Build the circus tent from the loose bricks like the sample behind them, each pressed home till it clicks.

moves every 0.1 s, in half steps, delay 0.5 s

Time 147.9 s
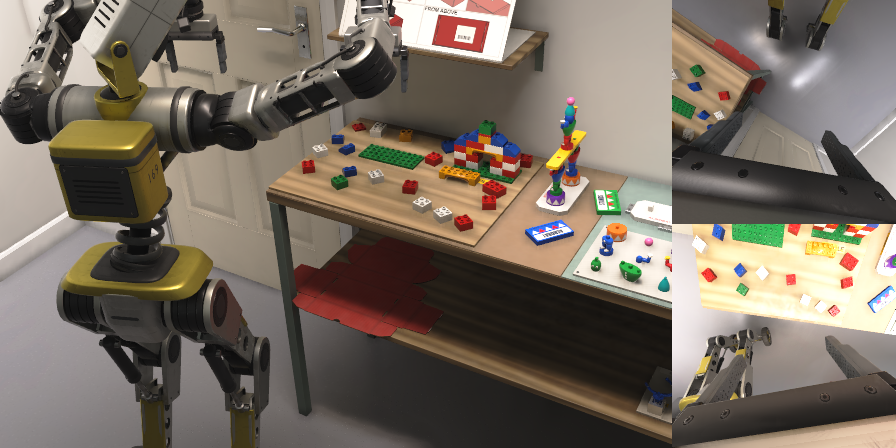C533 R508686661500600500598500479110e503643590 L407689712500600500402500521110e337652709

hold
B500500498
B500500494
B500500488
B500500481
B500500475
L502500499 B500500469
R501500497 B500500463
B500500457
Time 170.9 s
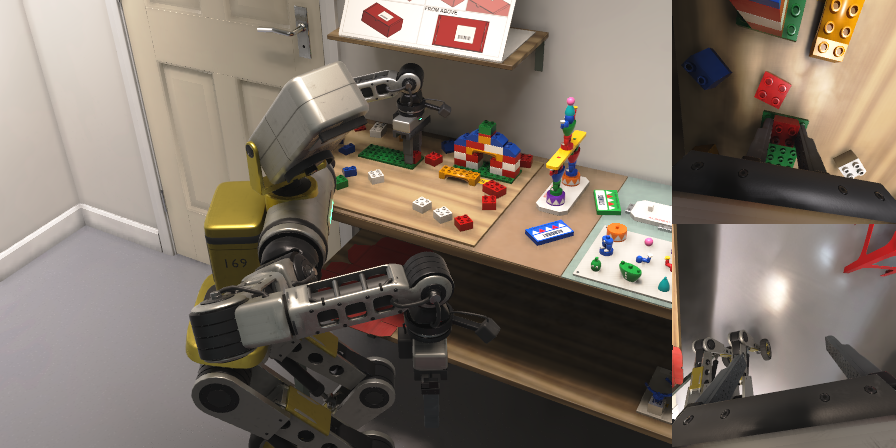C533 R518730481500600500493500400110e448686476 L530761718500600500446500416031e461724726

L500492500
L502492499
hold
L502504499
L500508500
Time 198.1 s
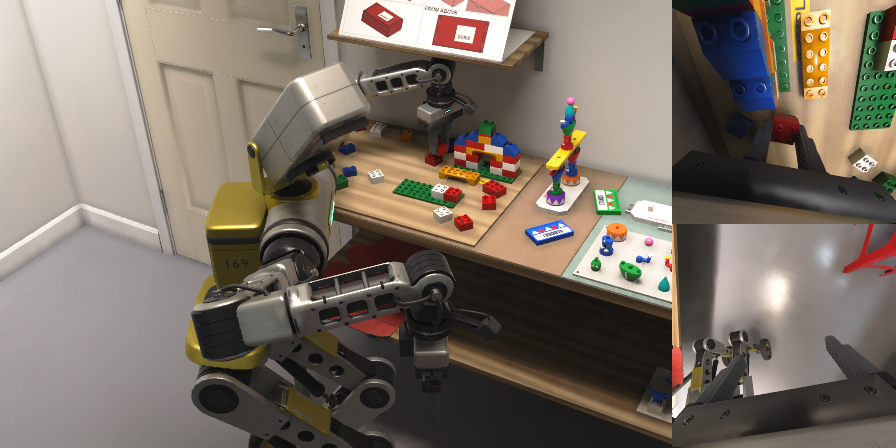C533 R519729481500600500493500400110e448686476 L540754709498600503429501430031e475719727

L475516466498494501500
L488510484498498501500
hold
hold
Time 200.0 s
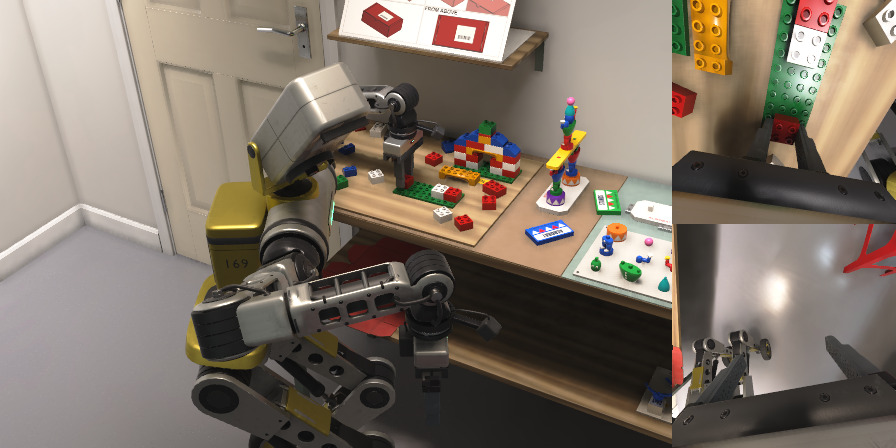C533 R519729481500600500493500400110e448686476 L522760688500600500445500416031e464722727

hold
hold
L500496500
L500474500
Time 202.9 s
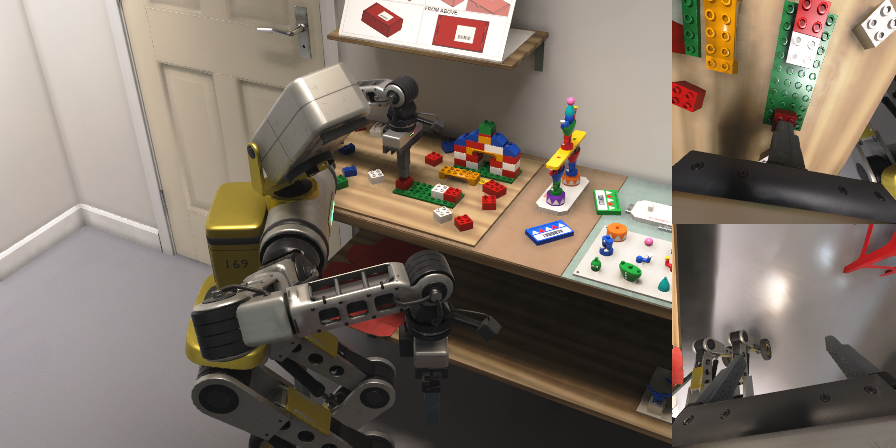C533 R519729481500600500493500400110e448686476 L523755688500600500445500416000e466721727

L524482462500546500500
L521484466500542500500
L516488473500532500500
L510492482500520500500
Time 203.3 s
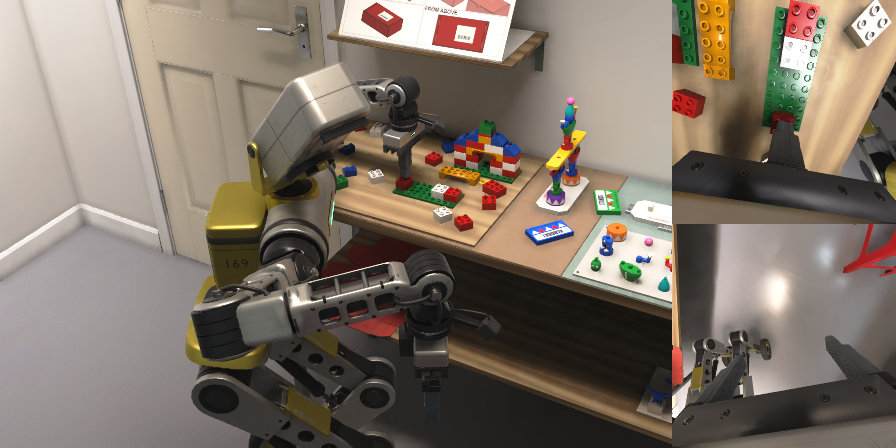C533 R519729481500600500493500400110e448686476 L525753685500600500433500426000e471720727

L505496492498510501500
hold
L500500500500500500500
hold
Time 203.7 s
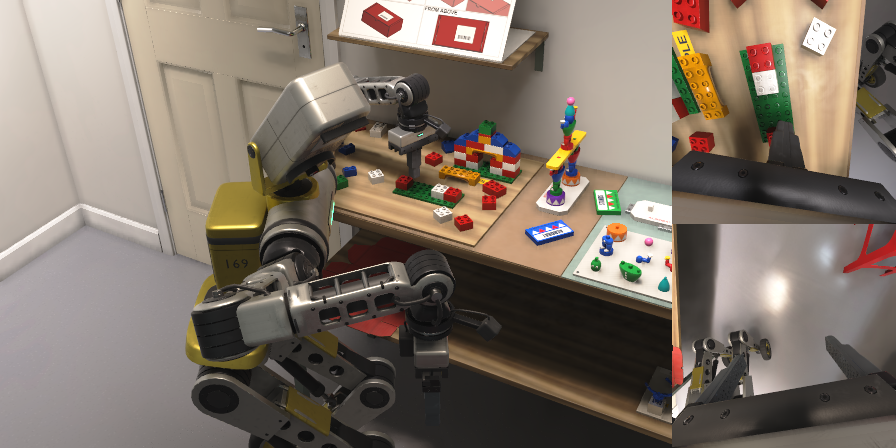C533 R519729481500600500493500400110e448686476 L529750677500600500414500450000e482717726

hold
hold
B500500507
B500500521
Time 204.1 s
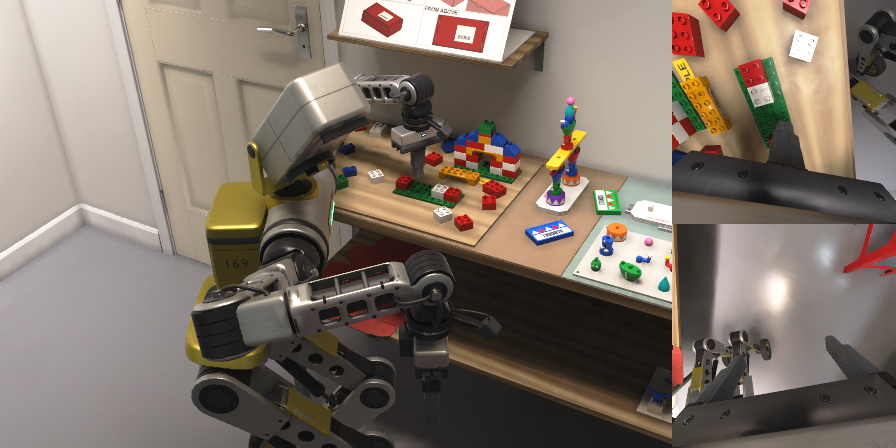C533 R519729481500600500493500400110e448686476 L530749676499600500411499454000e483716726

R501500502 B500500535
B500500548
R503500501 L498502501 B500500558
B500500566
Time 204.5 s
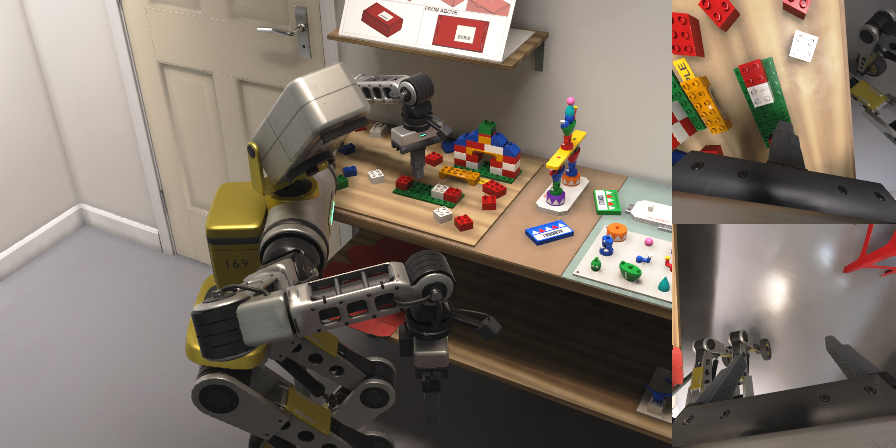C533 R519729482500600500494500400110e448686476 L529749677500600500412500453000e482716726

B500500570
B500500572
B500500570
B500500566
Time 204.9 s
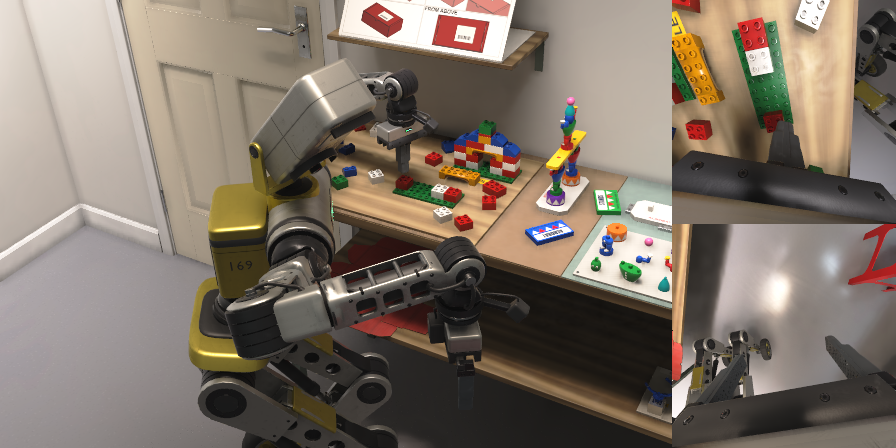C533 R535729492500600500508500400110e466686477 L518749686500600500419500441000e464716729

B500500558
B500500548
B500500536
R499500498 B500500522
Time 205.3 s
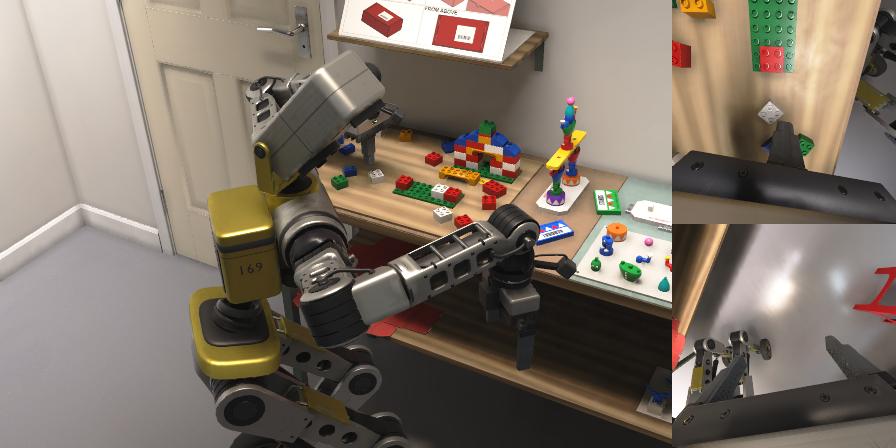C533 R559729515500600500532500405110e492686482 L494749699500600500436500423000e435716728

L502500499
R499500498
hold
hold
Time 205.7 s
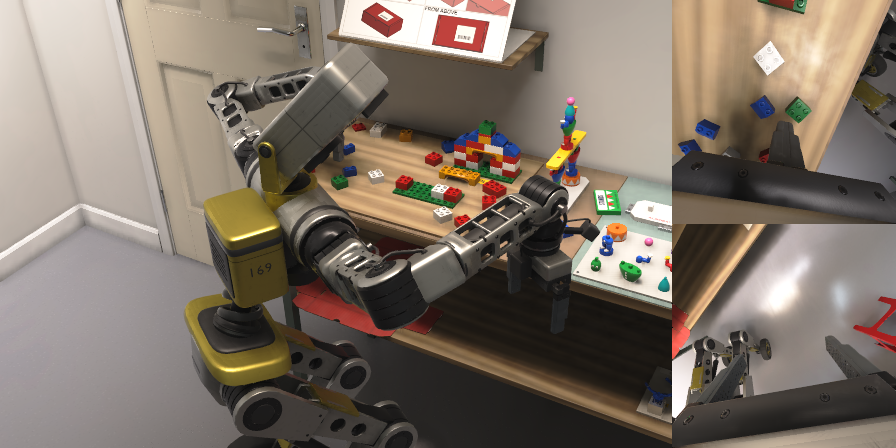C533 R568729529500600500543500410110e509686489 L481749704500600500446500416000e416716723

hold
L513502499500510500540
L528506497500524500540
L545510493500536500540
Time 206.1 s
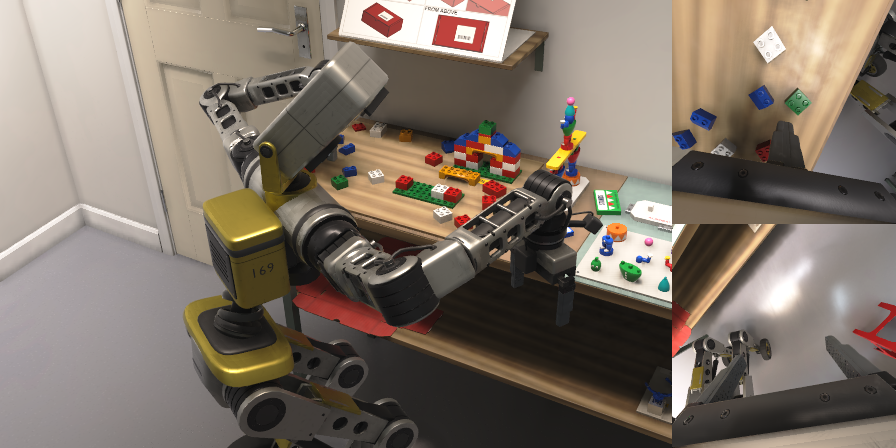C533 R569729530500600500544500410110e510686490 L480749704500600500447500415000e414716723

L556512491502544499516
L563514492502550499500
L565514491500554500500
L562514490499550498500
L556512491499544498500
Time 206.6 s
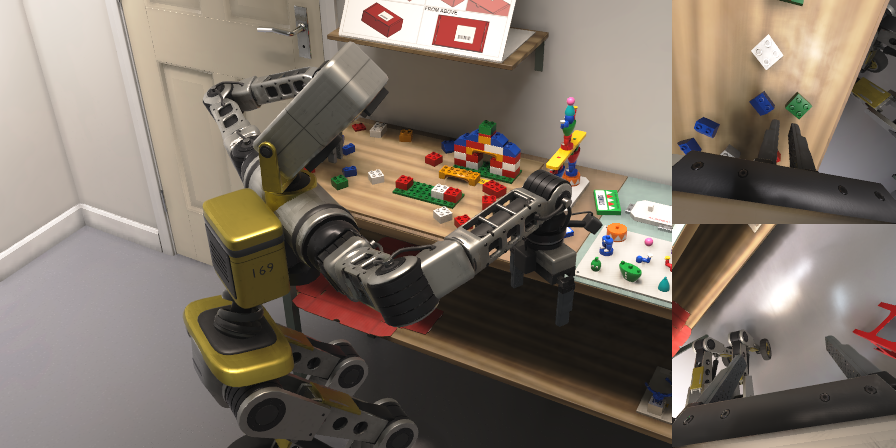C533 R569729530500600500544500410110e510686490 L484750703500600500437499422040e420715725

L542510495500534500500
L527506498500522500500
L512502497500510500500
L503500498
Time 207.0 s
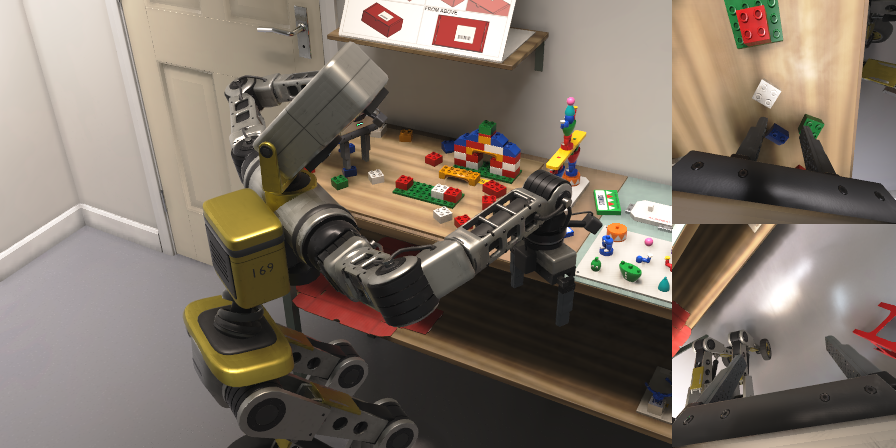C533 R569729530500600500544500410110e510686490 L500754701500600500410500455046e435714728

hold
hold
hold
L498516501
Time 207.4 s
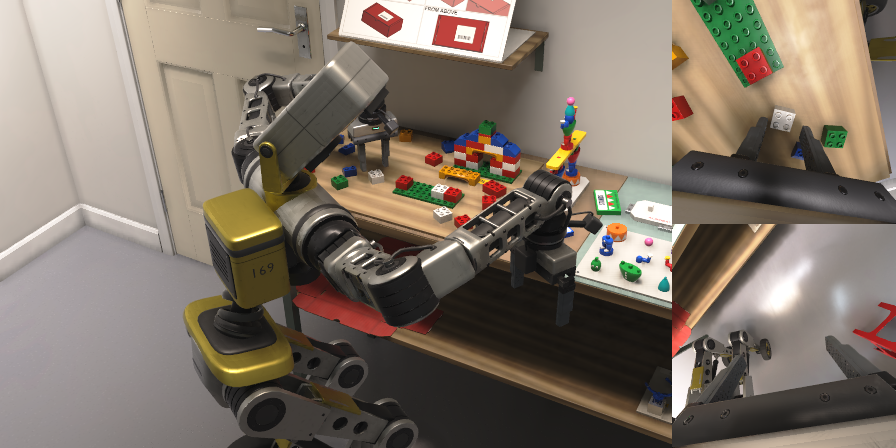C533 R569729530500600500545500410110e510686490 L506755700500600500404500472046e441714728

L497532502
L498534501
L500526500e491498501
L500516500e496498500
L500506500500500500460
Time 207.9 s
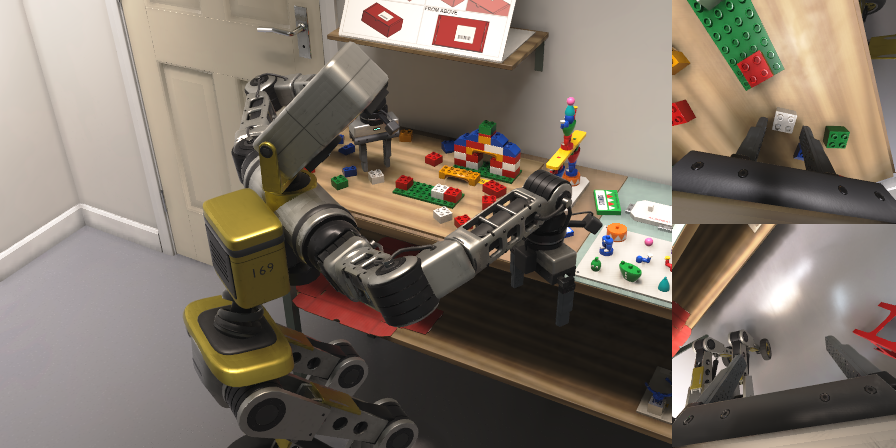C533 R569729530500600500544500410110e510686490 L506756700500600500404500473046e441715728

L500502500500500500460
L501500502500500500465
hold
L500498500
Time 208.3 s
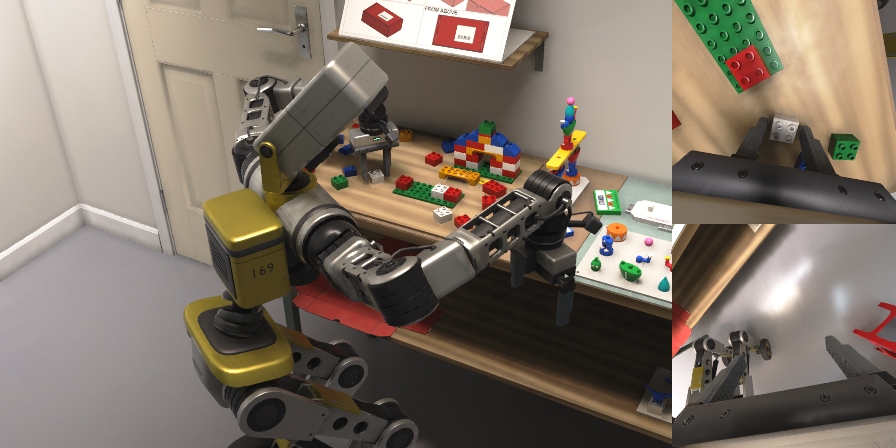C533 R569729530500600500545500410110e510686490 L506762700500600500404500473046e440715728

L499482498
L502464499
L509460495500492500500
L519466486500484500500
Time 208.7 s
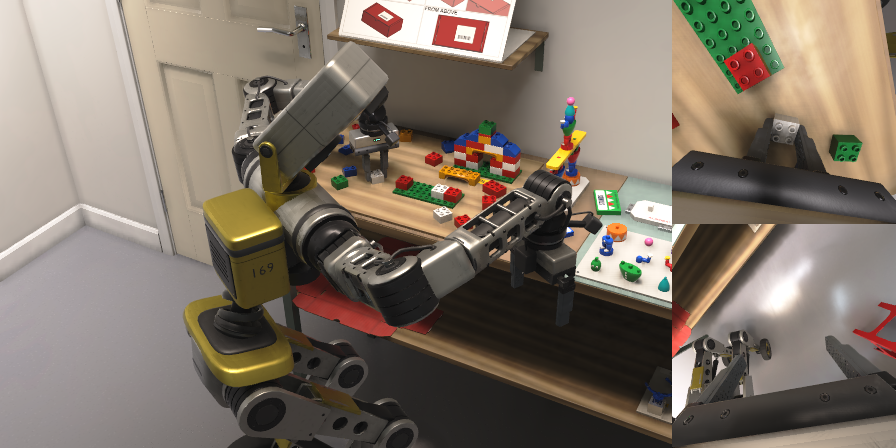C533 R569729530500600500544500410110e510686490 L506762700500600500404500473031e440716728

L538478474500470500500
L555490464500458500500
L564496456500450500500
L568496453502446499500e580484481
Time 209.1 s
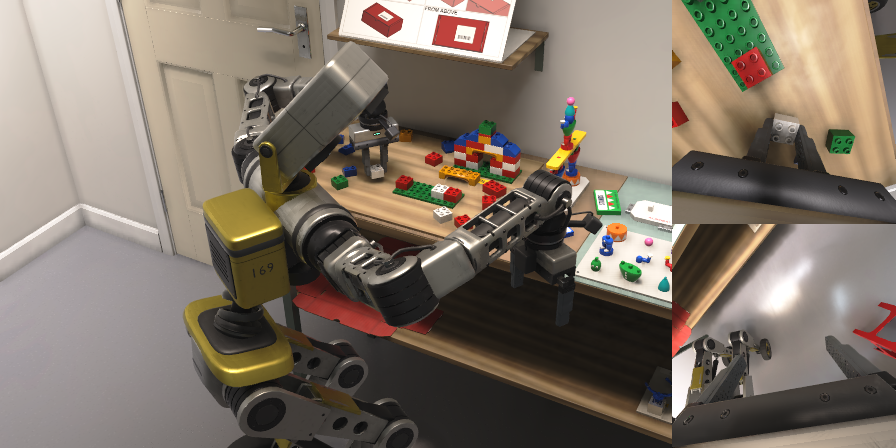C533 R569729530500600500545500410110e510686490 L507756700500600500405500470031e442714728

L566496455501448497500e575484477
L557500460499452498500e564488477
L540508473500464500500e542494484
L521516485500478500500
